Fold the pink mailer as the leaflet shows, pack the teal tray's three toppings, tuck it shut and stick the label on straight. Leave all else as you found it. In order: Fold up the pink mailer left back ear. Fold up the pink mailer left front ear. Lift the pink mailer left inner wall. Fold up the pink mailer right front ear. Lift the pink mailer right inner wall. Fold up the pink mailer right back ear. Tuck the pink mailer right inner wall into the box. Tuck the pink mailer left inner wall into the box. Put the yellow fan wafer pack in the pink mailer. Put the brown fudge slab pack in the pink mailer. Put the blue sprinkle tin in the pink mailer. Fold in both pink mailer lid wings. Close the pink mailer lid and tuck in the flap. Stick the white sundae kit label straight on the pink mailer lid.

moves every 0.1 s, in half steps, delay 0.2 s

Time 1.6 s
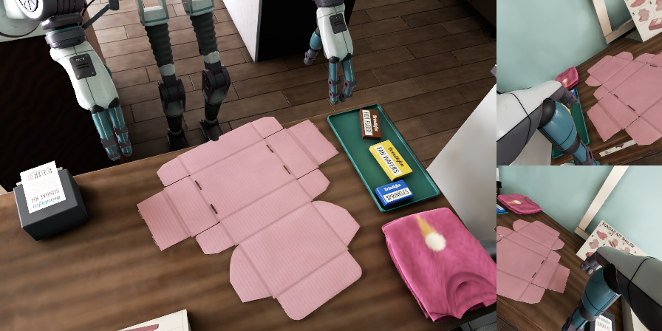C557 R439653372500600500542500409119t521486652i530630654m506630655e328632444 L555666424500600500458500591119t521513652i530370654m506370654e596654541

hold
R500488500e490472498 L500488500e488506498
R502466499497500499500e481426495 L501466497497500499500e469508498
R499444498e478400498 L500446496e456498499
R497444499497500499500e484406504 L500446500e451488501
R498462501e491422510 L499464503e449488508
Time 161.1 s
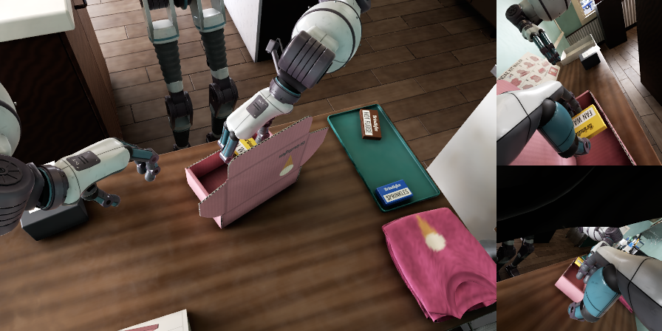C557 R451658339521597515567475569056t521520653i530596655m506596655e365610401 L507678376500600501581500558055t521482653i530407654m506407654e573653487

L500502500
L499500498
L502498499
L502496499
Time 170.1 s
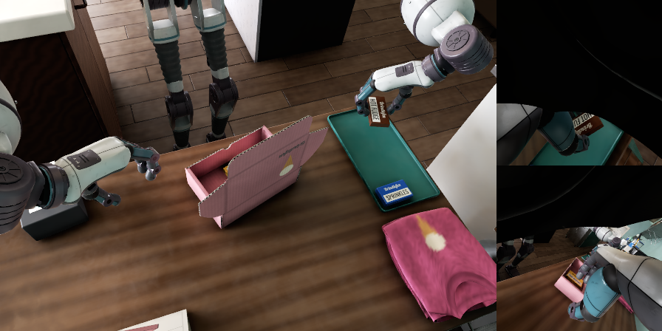C557 R452658339521597515567475569056t521520653i530596655m506596655e365610401 L595683420501600499600499494045t521476653i530410655m505410654e608636522

L437464479501462502500
L434484478501462502500
L434494476501462502500
L432496476498462501500
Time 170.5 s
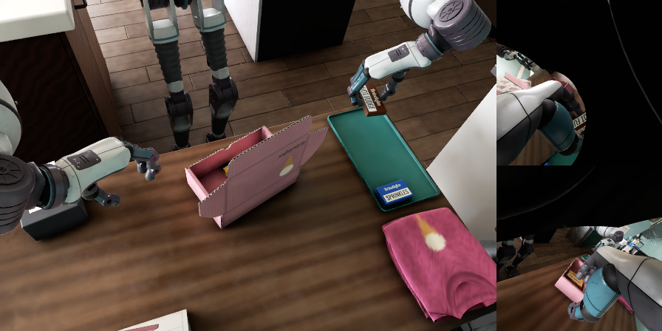C557 R452658340521597515567475569056t521520653i530596655m506596655e365610401 L583673416501600500598499519045t521476653i530410655m505410654e608637525

L428498478498462501500
L424496478498462501500
L413496478499464503500
L400498479498468501500
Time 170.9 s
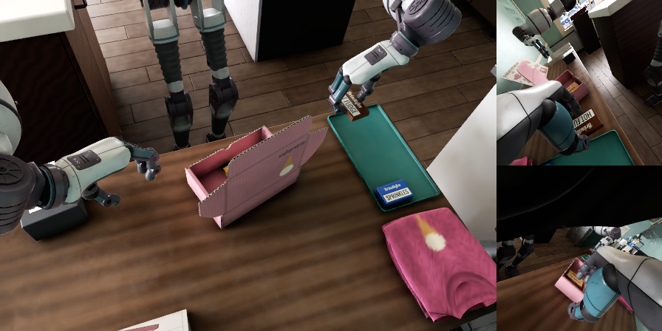C557 R452658339521597515567475569056t521520653i530596655m506596655e365609401 L568672411501600501589499546045t521476653i530410655m505410654e605642526

L391500483498474501500
L388500486498482501500
L391500478498490501500
L396504468498496501500
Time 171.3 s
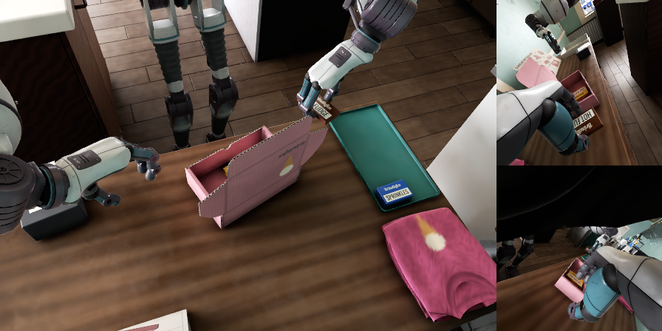C557 R452658339521597515567475569056t521520653i530596655m506596655e365609401 L546672407501600501578499562045t521476653i530410655m505410654e599648523

L405506449
L416510433498502501500
L424512421498506501500
L429514417498508501500
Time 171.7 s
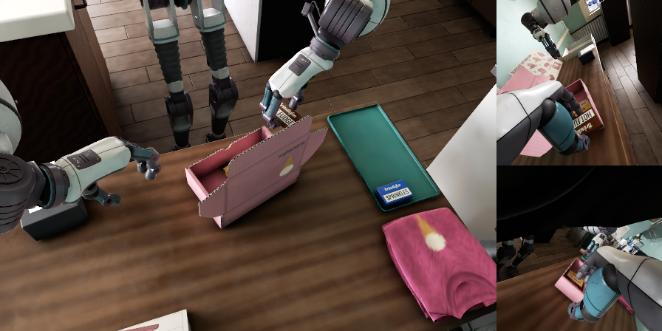C557 R452658340521597515567475569056t521520653i530596655m506596655e365609401 L525673397500600500577499564045t521476653i530410655m505410654e589653508

L430514414498508501500
L431514418500506500500
L453508444498504501500
L482502477
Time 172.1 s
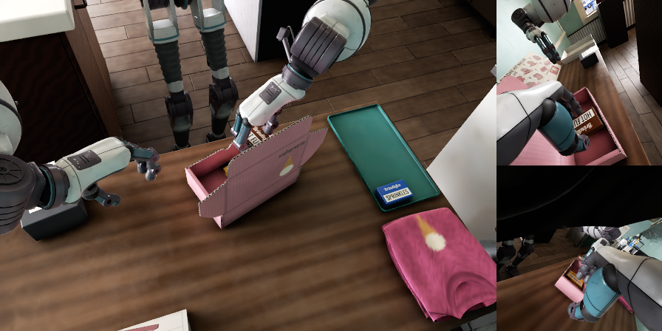C557 R452658339521597515567475569056t521520653i530596655m506596655e365609401 L510676379500600501580499559045t521476653i530410655m505410654e576653489

hold
hold
hold
hold
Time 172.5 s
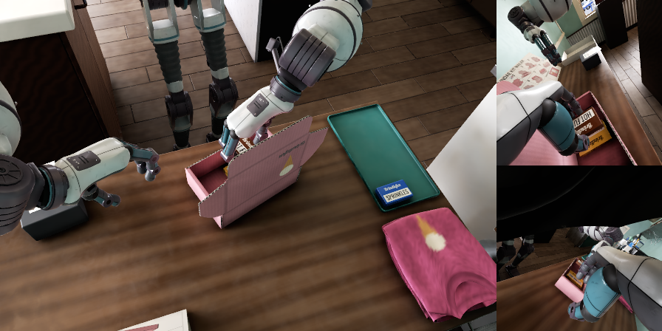C557 R452658340521597515567475569056t521520653i530596655m506596655e365609401 L508676376500600500581500559045t521476653i530410655m505410654e574652487

L499540487
L500576478
L499592483
L499578492
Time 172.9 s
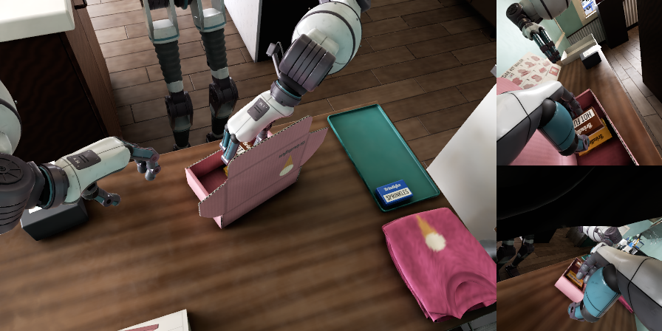C557 R451658339521597515567475569056t521520653i530596655m506596655e365610401 L507685374500600500581500559045t521476653i530410655m505410654e572654487

L499558498
L498538501
L500518500
hold
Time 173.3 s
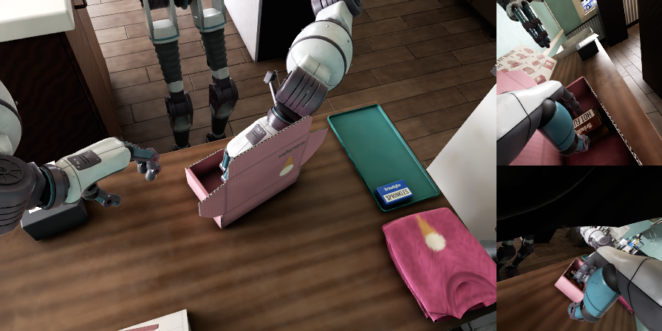C557 R452658339521597515567475569056t521520653i530596655m506596655e365609401 L507698373500600500581500559045t521476653i530410655m505410654e569658489

hold
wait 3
L500498500
L501496502
hold
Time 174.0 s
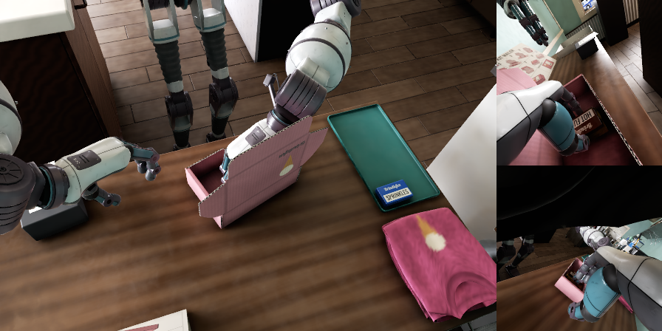C557 R452658339521597515567475569056t521520653i530596655m506596655e365609401 L507699373500600500581500559045t521476653i530410655m505410654e569658489

hold
hold
Lt500495499i500504499m500502500
Lt499500500i500501500m500501500
L500498500t500501500i500499500m500499500
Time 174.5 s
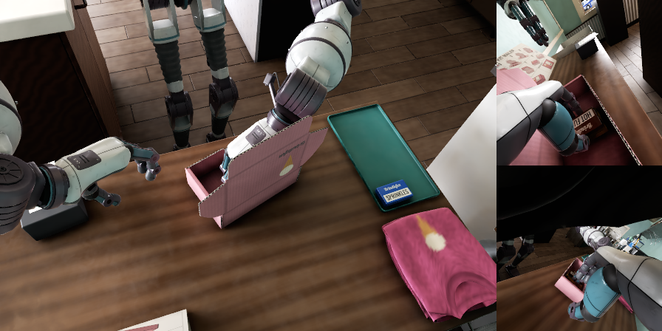C557 R452658339521597515567475569056t521520653i530596655m506596655e365609401 L507698373500600500581500559046t521476653i530410655m505410654e569658490

L500496500
Li500499500m500498500
L500490500t500501500i500499500
L500454500t500505500i500494500m500494500
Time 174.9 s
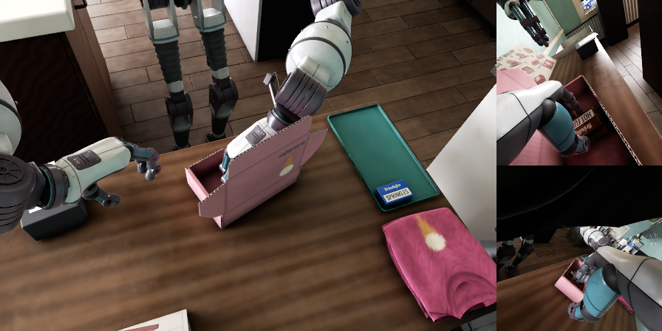C557 R452658339521597515567475569056t521520653i530596655m506596655e365609401 L507698373500600500581500559049t521478653i530409655m505409654e569658489

L502414499t500507500i500492500m500492500
L508394508t500504500
L514402522502498499500
L533432547502496499500
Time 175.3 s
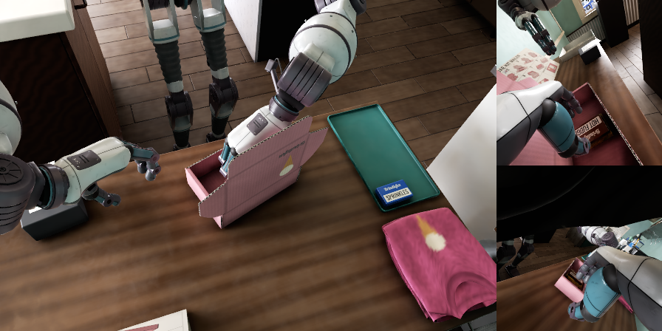C557 R452658339521597515567475569056t521520653i530596655m506596655e365609401 L508682373500600499581501559062t521483653i530402655m505401654e573654487

L553462569502496499500
L565486583503494501500
L568494586501494502500
L570498586501494502500
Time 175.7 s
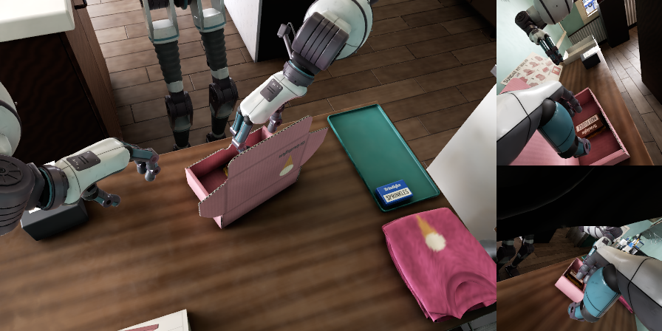C557 R452658339521597515567474569056t521520653i530596655m506596655e365610401 L518672386500600499579500562062t521483653i530401655m505400654e583652497

L573500578
L585500558
L600502532
L606502506502504499500
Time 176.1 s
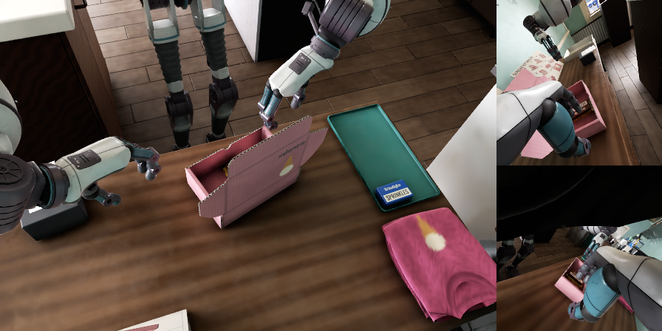C557 R452658340521597515567475569056t521520653i530596655m506596655e365610401 L534671402500600499577501564062t521483653i530401655m505400654e594651516

L607502486502506499500
L607502475502502499500
L602506470502496499500
L594510465502484499500
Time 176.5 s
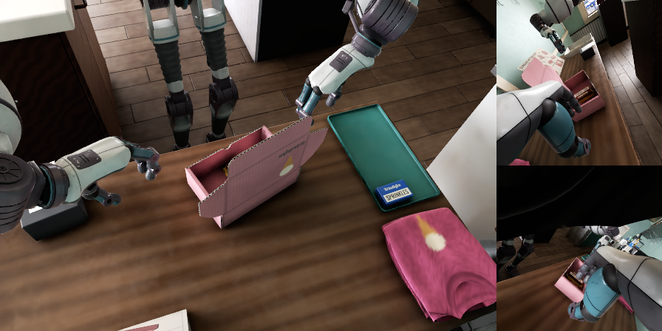C557 R452658339521597515567475569056t521520653i530596655m506596655e365609401 L557672401500600499579501562062t521483653i530401655m505400654e601645520

L582514462502470499500
L563518463499464498500
L547516463499462498500
L537516465499462498500
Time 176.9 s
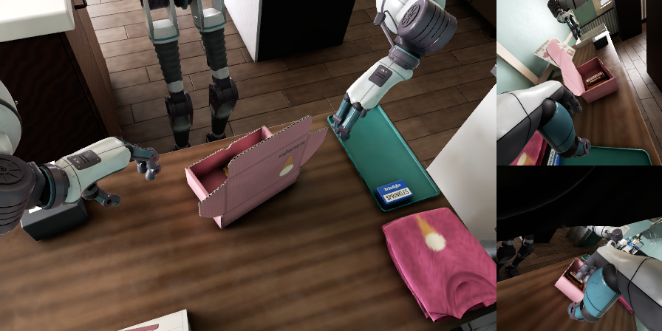C557 R452658339521597515567475569056t521520653i530596655m506596655e365609401 L574674393499600501566500575062t521483653i530401655m505400654e602643519

L534514466497462499500
L532516467497462499500
L530516468499462498500
L530518468499462498500
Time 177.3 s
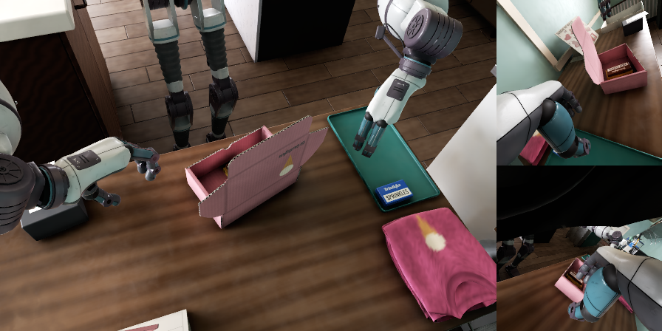C557 R452658339521597515567475569056t521520653i530596655m506596655e365609401 L582677386499600500543500590062t521483653i530401655m505400654e600645518

L532518467498462496500
L530518468498462496500
L529516466497462499500
L529516466497462499500
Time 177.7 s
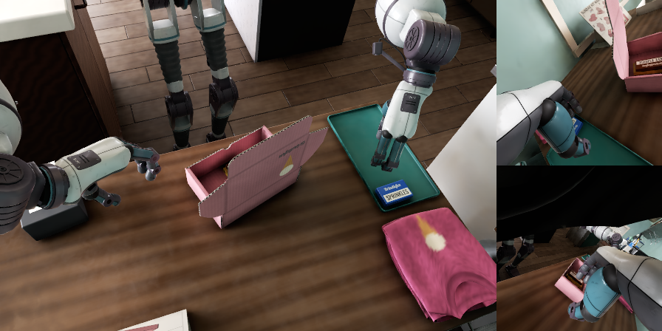C557 R452658339521597515567475569056t521520653i530596655m506596655e365609401 L590681379500600501516499599062t521483653i530401655m505400654e597647515

L532518467499462498500
L531516465499462498500
L531516465499462498500
L531516465498462496500
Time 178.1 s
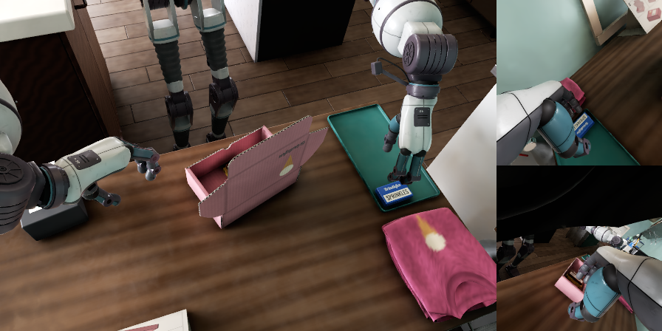C557 R452658339521597515567475569056t521520653i530596655m506596655e365609401 L597685372499600501489499599062t521483653i530401655m505400654e593649510

L528516469498464496500
L516508480499478498500
L504502494499492498500
hold
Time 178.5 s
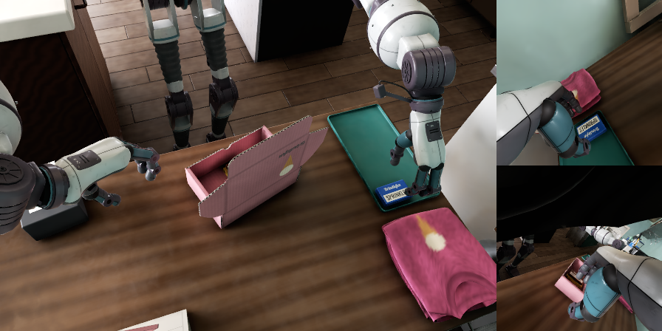C557 R452658339521597515567475569056t521520653i530596655m506596655e365609401 L603688366499600501466499594062t521483653i530401655m505400654e589650504

hold
hold
hold
L499502498
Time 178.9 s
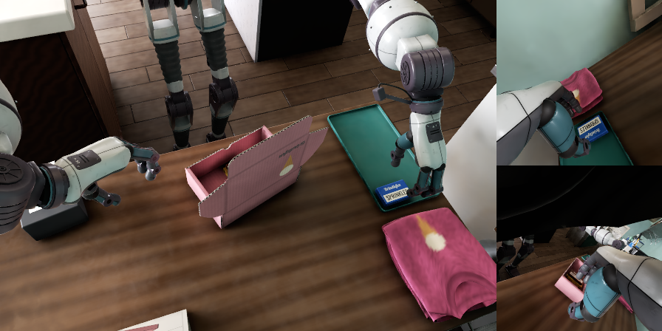C557 R452658340521597515567475569056t521520653i530596655m506596655e365609401 L602688366500600500465500594062t521483653i530401655m505400654e589650504

hold
L499500498
hold
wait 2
L495534493
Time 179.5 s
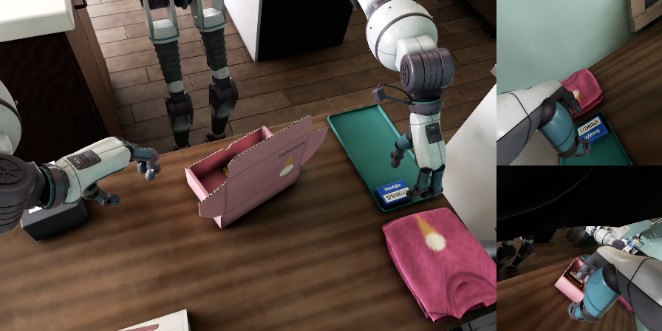C557 R452658339521597515567475569056t521520653i530596655m506596655e365609401 L602688366500600500465500594062t521483653i530401655m505400654e589650504

L491562489
L490564491
L496538495
L499528498
